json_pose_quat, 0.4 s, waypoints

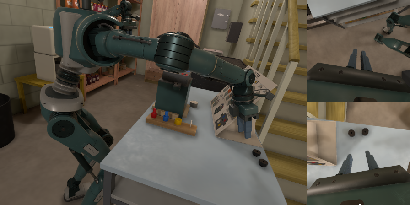R 494 -568 111, 25 -21 -95, -45 -89 8, 40. L 350 298 316, 15 -14 -98, -94 -33 -9, 13. Base. Camera -117 -899 433, 48 79 -39, 88 -47 13
{"right": {"position": [0.494, -0.568, 0.111], "rotation": [0.075, 0.961, -0.220, 0.148], "gripper": 0.040}, "left": {"position": [0.350, 0.298, 0.316], "rotation": [0.014, 0.808, -0.580, 0.102], "gripper": 0.013}, "base": [0.000, 0.000, 0.000]}

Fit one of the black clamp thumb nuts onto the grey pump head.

{"right": {"position": [0.547, -0.648, 0.047], "rotation": [0.075, 0.917, -0.330, 0.214]}, "left": {"position": [0.351, 0.298, 0.316]}}
